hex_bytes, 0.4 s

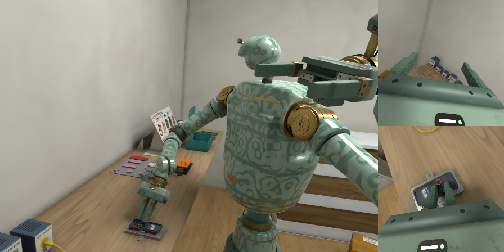R -133 565 828, -31 77 -55, -88 -1 48, 18. L 144 14 380, -94 7 -34, -34 -16 93, 110. Base. Camera 608, 2 24 97, 100 -6 0

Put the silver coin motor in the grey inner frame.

8137FE7FA8157F780FFFF800800800800800800000800800800
